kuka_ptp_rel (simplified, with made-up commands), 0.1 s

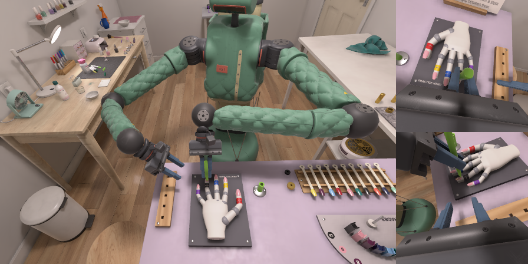R joints 70 42 -61 99 -72 74 -45, 799 -87 72, -7 70 -71, 99 11 0, 45. L joints 90 30 -86 112 -128 97 93, 800 21 89, 61 16 -78, 25 -97 0, 12. Torso joints 454. Base. Camera 1156 131 675, -67 -24 -71, -27 96 -7

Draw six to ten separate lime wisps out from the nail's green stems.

L: PTP_REL {A1 0.00, A2 -0.05, A3 0.00, A4 0.02, A5 0.00, A6 0.04, A7 0.05}
L: GRIP(0.0)
